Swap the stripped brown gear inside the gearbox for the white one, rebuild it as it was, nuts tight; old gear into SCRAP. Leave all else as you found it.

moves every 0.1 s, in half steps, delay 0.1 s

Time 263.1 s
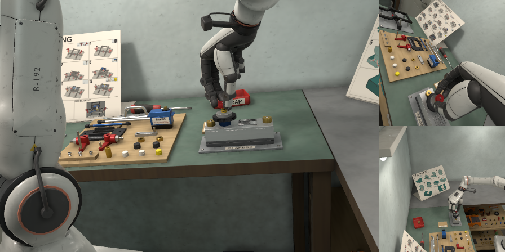C520 R512569488499600502453498588016t522547676i534584678m509585678r486557590l470556581e451483401

R498498499500554500500r500501496l500501497
R498498499501566498500t501518494r500501496l500501497
R498498499502568496500t502520493i498491496m499490495r500501496l500501497
R499498497502564496500t502523492i498490496m499488495r500501496l500501497
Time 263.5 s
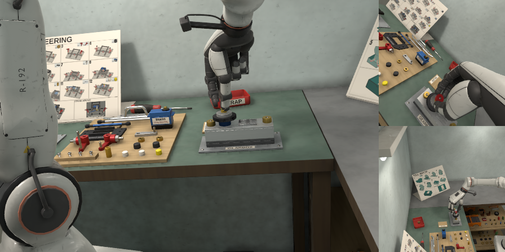C520 R512569488498600502481498598015t521547676i534584678m509585678r486558585l470558577e442481395

R499498497502556496500t502524492l500501497
R499496497501552498500r499502498
R500496500501548498500t502523492r499502498
R500498500499546497500
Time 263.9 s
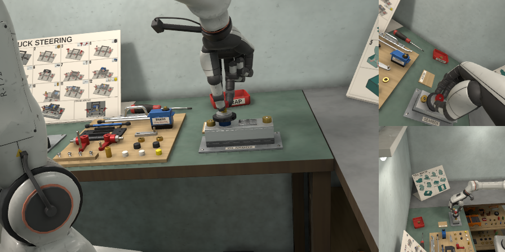C520 R512569488500600502532498595015t522548676i534584677m509585678r486559581l469559573e431481387

R500496500499530497500
R501496498501512498500
Rt502522493r500501499
Rt502521493
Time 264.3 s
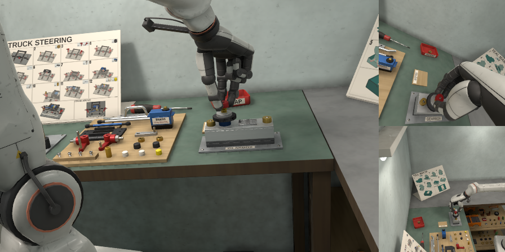C520 R512569488501600502553497585015t522548676i534584677m509585678r486560580l469559572e428481384

Rm499488495
Rt501509498i499496499m500495498
Rt499500500i500501500m500501500r500499500
Rt500499500i500501500m500501500
Rt500499500i500501500m500502500
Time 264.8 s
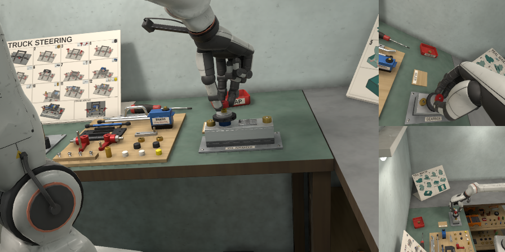C520 R512569488501600502553497585018t522546677i535585678m509586678r486560580l469559572e428481384

Rt500499500i500502500m500502500
Rt500497500i500504500m500504500
Rt499495500i499505500m500504500r500498506l501498505
Rt499497500i499503500r500498505l500498504
Rr500498510l501498508
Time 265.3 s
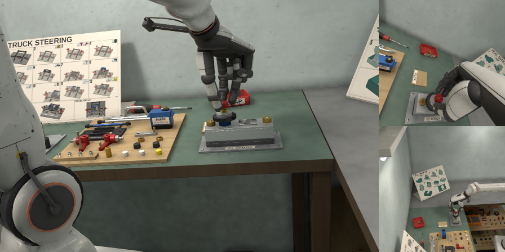C520 R513569488501600502553497585028t522542677i534591678m509591678r486558583l469558575e428481384

Rl500499505
R500498500500488500500r500500506l500500504
R500498500500470500500r500500503l500500502
R500498500499458502500r500500502l501500502
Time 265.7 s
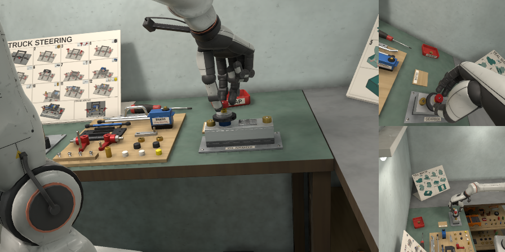C520 R512568488501600502547497588028t521541677i534591678m509592678r486557592l469557582e429481384

R501498498499450502500
R501496498500446500500l501499501
R500496500502444501500l500499501
R500500500501436503500l500499501
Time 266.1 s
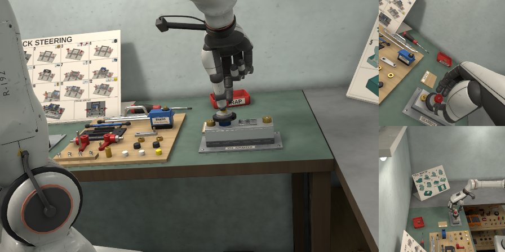C520 R512568488501600502511497599028t521541677i534591678m509592678r486557593l470556584e434481389

R502504501498428504500
R502506501498434504500
R500506500498446504500
R501502498499468502500
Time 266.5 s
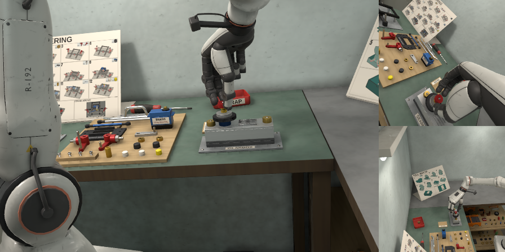C520 R513568488500600503462497593028t521541677i534591678m509592678r486557593l470555584e447482398

R501500498499488502500
hold
hold
hold
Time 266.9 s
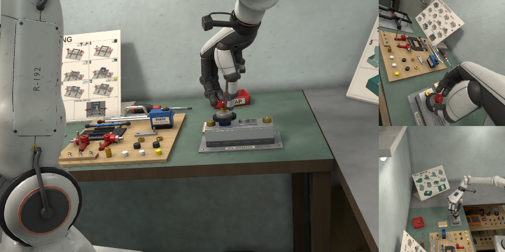C520 R513568488499600502453497588028t521541677i534591678m509592678r486557593l470555584e451483401

hold
Rt500504500i500497500m500495500
Rt500505500i500495500m500494500
Rt500505500m500494499
Rt500505500i500495500m500494499
Rt500499500i500495500m500498500
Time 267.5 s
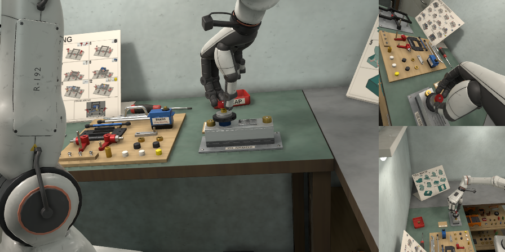C520 R513569488499600502454497589020t521545677i534587678m509586678r486557593l470555584e451483402

Rt500503499i500499499
Rt501513496i499496498m500495497r500500498l501501498
Rt502522493i498492497m499491495r500500496l501501496
R498498499500506500500t502522493i498491497m499490495r500500496
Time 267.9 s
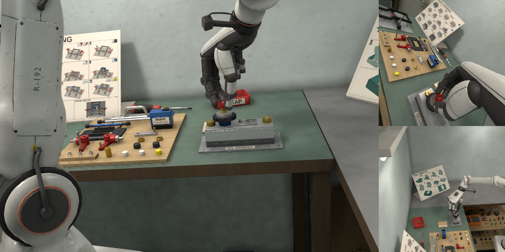C520 R513569488499600502454498589016t521547676i534585678m509584678r486557592l470556583e451483402

R498498499500528500500i498491497r500500496l501501496
R496498498500550500500m500491496r500500496l501501497
R496498498501564498500t503523493i498490497m500490496r500501496l500501497
R496498498501568498500t503524492m500489495r500501496l500501497
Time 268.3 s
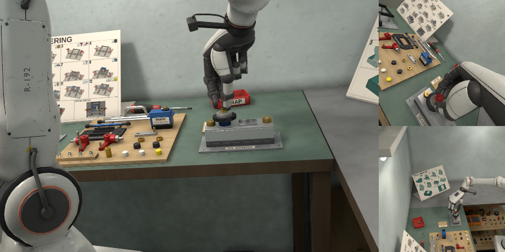C520 R513569488499600502478498598015t520548676i533585677m509584677r486557587l470557578e446482398

R496496498502566496500r500501496l500501497
R498498499502558496500t504524492r499501496l500501497
R498498499502554496500m499488495r499501497l500501497
R498498499501550498500
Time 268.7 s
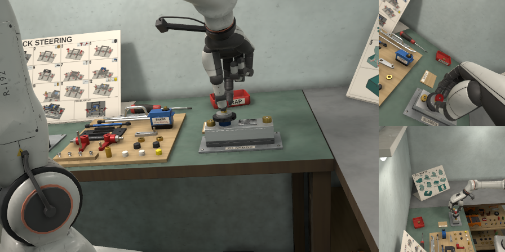C520 R512569488500600502525498597015t520548676i534584678m509585678r486558582l469559574e434481389

R498498499499546497500r500502498
R500496500499536497500
R500496500501518498500
R500496500501504498500
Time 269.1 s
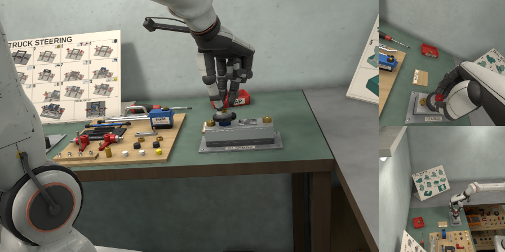C520 R512569488501600502553498585015t519548676i534584678m509585678r486560580l469559572e429481384

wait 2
Rt503513496i499494498m500493497
Rt500501500i500499500m500499500
Rt500499500i500501500m500501500
R501498498t500499500i500502500m500501500
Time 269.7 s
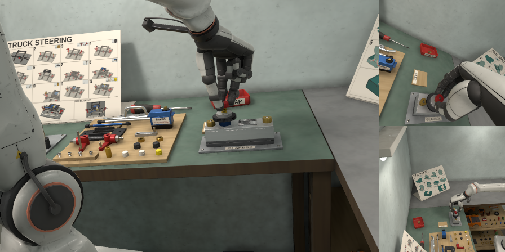C520 R512569488501600502553497585017t519546677i534585678m509586678r486560580l469559572e428481384

Rt500499500i500502500m500502500
Rt500498500i500503500m500503500
Rt501496500i500504500m500504500r500498503l500499502
Rt502497500i500504500r500498509l501497508
Rm500502500r500498508l500499506
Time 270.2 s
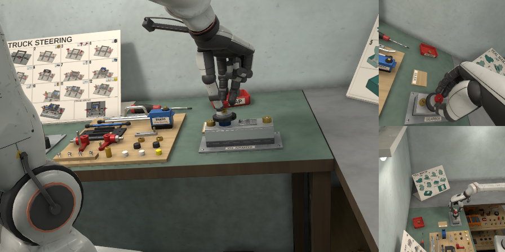C520 R512569488501600502553497585024t519543677i534589678m509590678r486559580l469559573e428481384

Rl500499503
R498500499500492500500t501500500r500500503l500500502
R499498497500474500500r500500503
R501496498500460500500r500500503l501500502
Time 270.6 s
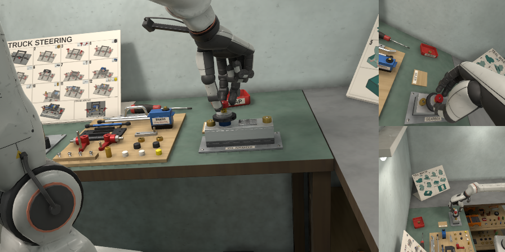C520 R512569488501600502551497586028t521542677i534591678m509591678r486557589l469557580e428481384

R502496501499452502500r500500503l501500502
R500498500499448502500r500500503l500500502
R502496501502446501500l500500502
R501498498501438503500l500499502
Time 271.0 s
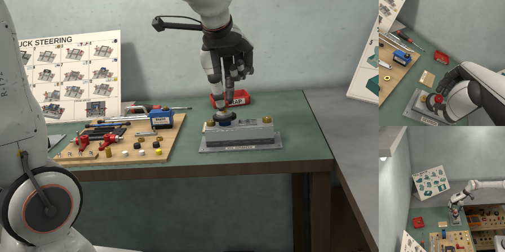C520 R512568488501600502524498597028t521542677i534591678m509591678r486557592l470557582e433481389

R501504498499430502500l501499501
R502506501499432502500l501499501
R502504501498442504500
R501504498498460504500
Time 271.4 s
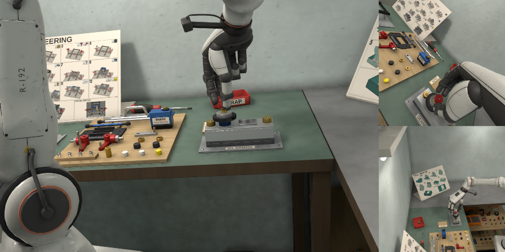C520 R513568488501600503470497595028t521542677i534591678m509591678r486557594l470555584e445482397

R501502498
R498500499499496502500
hold
hold
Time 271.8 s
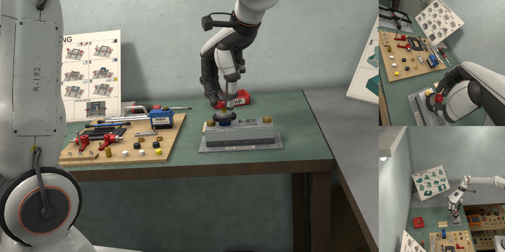C520 R513568488499600503453497588028t521542677i534591678m509591678r486557594l470555585e451483401

hold
Rt500502500i500498500m500497500
Rt500505500i500496500m500494500
Ri500495500m500494500
Rt500504500i500495500m500494499
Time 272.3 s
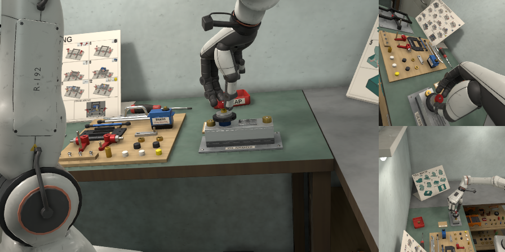C520 R513569488499600502453497588022t521544677i534588678m509587678r486557594l470555585e451483402

Rt500499500i500495500m500498499
Ri500495500
Rt500505499i499499500m500497499
Rt501515496i499496498m500493497r500500497l500501497
R499498497500502500500t502520494i498493497m499491496r500500496l501500496
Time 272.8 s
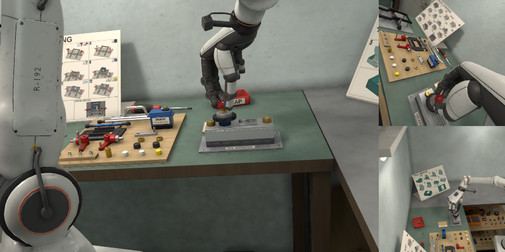C520 R513569488499600502453497588019t521544677i534584678m509585678r486557594l470555585e451483402

R499498497500522500500r500500496l501501496
R498498499500544500500r500500496l501501496
R498498499501560498500r500500496
R498498499501568498500t504518495i498492497m500491497r499500496l500501497
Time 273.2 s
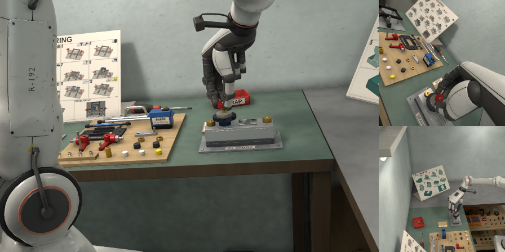C520 R513569488498600502469498595015t520547676i534584678m508584678r486557589l470557579e447482399

R498496499502568496500t505520494i498490497m500490496r499501496l500501497
R498496499502560496500t506523492i498490496m500488495r500501496l500501497
R498498499501554498500t506524492i498489496r500501496l500501497
R501498498501552498500r500501497l500501497
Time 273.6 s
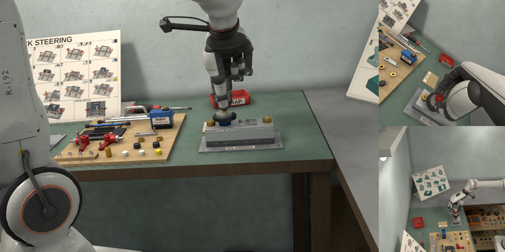C520 R512569488500600502517498599015t518547676i534583678m509585678r486558584l470558575e434481390

R501496498499548497500t507516495i498493498m500490496r499501497
R500496500499540497500r499502498l500501499
R501496498501526498500t508518495
Rt508520494i498492497m499488495r500502499
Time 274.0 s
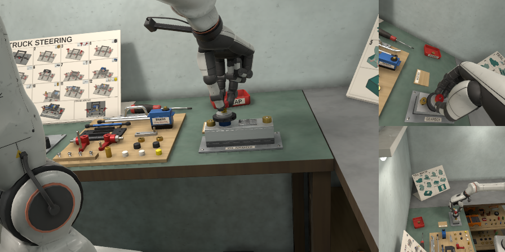C520 R512569488500600502550498587015t518547676i534583678m509585678r486559580l469559572e429481385

Rt507523493i498490496m499486494
Rt507524492
Rt505517496i498493498m499490496
R503496499t501505499i499498500m500497499
Rt500499500i500501500m500501500
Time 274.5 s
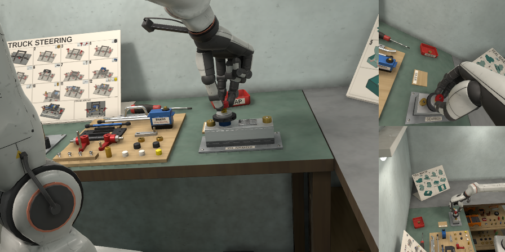C520 R512569488501600502553497585015t519548676i535583678m509586678r486561579l469560572e428481384

R501496498t500499500i500501500m500501500
R501496498t500499500i500502500m500502500
R501496498500500500500t500498500i500502500m500503500
Rt501494499i499507499m500507499r500499502l500499502
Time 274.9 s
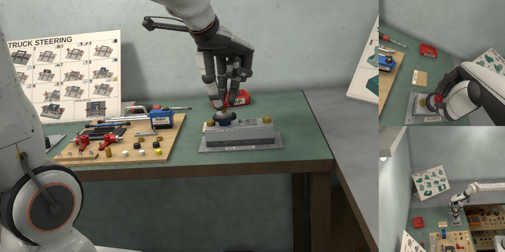C520 R512568488501600502553497585020t519545677i535586678m509588679r486561579l469560572e428481384

Rt502488500i499512500m500511500r500498506l501497504
R498494499t502488500i499514500m500512499r500498505l501497508
R499472497m500508500r500498509l501499504
R502446492i500504500l500500502
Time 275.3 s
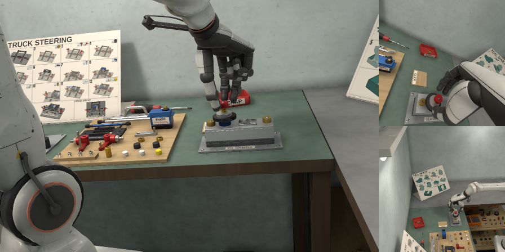C520 R512567488501600502553498585046t521533676i534600678m509601678r486558585l469556579e428481384

R510428471r500499506l500500502
R516418450
R520420434r500500502l501500502
R521430432l501500502
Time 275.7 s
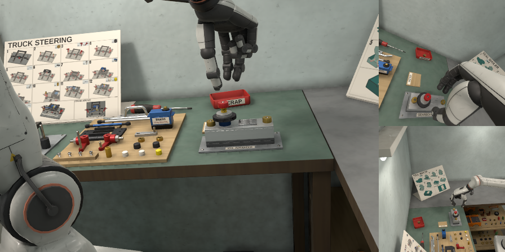C520 R515551480502600503553497585050t521531676i534602678m509603678r486557593l469557581e424481380

R519446445l500500502
R513462462l500500502
R506484480l500499502
Rl501499501
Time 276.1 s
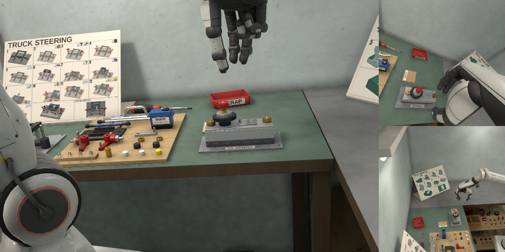C520 R518540470502600503553496585050t521531676i534602678m509603678r486557593l469556583e419482379

R500500500l501499501
hold
hold
hold
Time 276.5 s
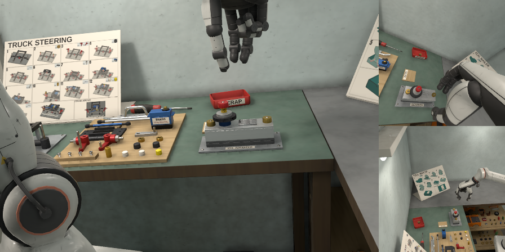C520 R518540470501600502553497585050t521531676i534602678m509603678r486557593l470555585e419482379

hold
hold
hold
hold
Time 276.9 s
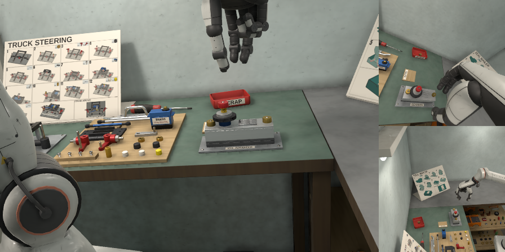C520 R518540470501600502553497585050t521531676i534602678m509603678r486557593l470555585e419482379

hold
hold
hold
hold
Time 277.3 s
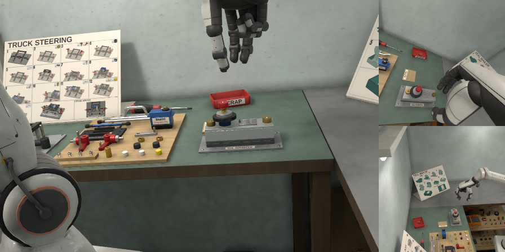C520 R518540470501600502553497585050t521531676i534602678m509603678r486557593l470555585e419482379

done
